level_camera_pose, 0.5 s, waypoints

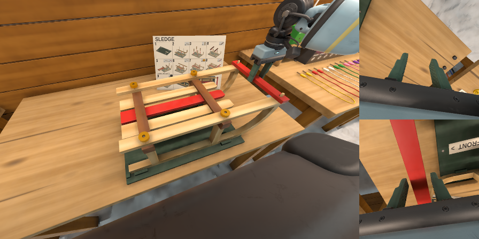R 320 289 451, 0 100 0, -94 0 -34, 46. L -462 201 71, 0 100 0, -71 0 -71, 44. Base. Head -20 52. Camera 514, 0 79 62, 100 0 0
R580572363500600500406500466046 L385550268500600500429500429044 B500500500 E500500

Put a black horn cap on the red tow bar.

R579566362500600500406500466054 L382553268500600500431500428050
